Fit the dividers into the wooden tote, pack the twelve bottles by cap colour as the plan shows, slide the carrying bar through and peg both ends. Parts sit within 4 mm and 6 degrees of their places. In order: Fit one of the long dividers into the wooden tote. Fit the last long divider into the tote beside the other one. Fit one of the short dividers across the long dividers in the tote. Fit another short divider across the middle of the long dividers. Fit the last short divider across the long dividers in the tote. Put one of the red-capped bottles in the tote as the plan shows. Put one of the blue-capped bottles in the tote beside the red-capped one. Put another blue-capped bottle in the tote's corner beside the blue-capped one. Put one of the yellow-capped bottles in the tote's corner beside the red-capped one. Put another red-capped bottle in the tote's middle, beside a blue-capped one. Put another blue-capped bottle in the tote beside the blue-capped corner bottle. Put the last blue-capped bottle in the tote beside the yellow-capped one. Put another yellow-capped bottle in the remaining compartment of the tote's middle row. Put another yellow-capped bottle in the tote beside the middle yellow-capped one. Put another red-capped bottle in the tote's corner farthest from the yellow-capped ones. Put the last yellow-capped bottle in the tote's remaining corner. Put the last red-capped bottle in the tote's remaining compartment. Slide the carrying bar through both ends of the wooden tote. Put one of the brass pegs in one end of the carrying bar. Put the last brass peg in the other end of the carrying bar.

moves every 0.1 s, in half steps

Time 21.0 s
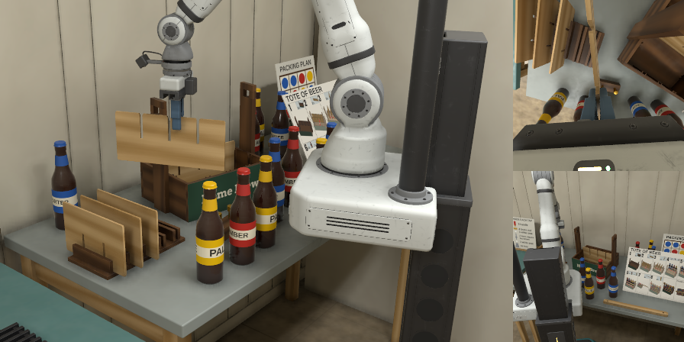C520 R457607618500600500519500598004e523489602

R548430565501460499500
R546432566500460500500
R543434569500460500500
R540436572501460499500
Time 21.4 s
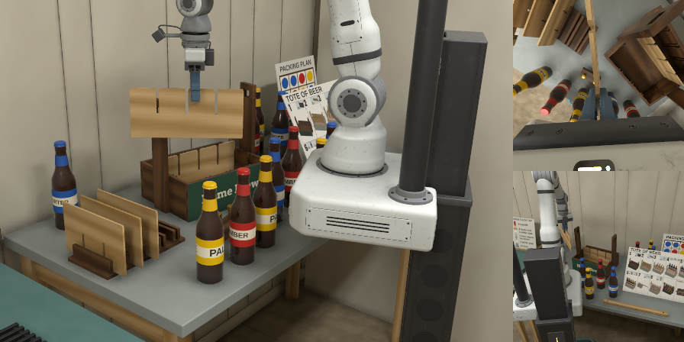C520 R466594631500600500490500600004e537485603

R537438577501460499500
R536438582501460499500
R531438589501460499500
R528440594501460499500
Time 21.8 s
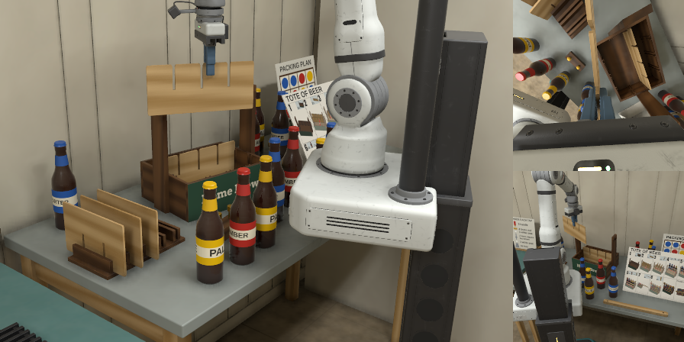C520 R473581648500600500463500593004e545484603

R524444598500462500500
R521450604500464500500
R514462605500468500500
R507478601501472499500
